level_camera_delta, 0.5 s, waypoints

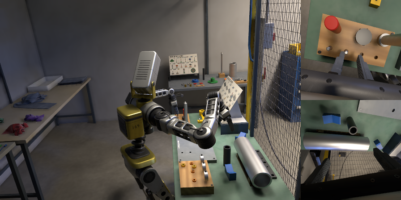R 376 677 1292, 36 91 18, -33 -6 94, 110. L 157 901 2032, 24 97 -2, -6 -1 -100, 32. Base. Camera 1775, -3 35 94, 100 10 0

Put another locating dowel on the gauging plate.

R500499499500501500500 L502546512501500500500 B500500500
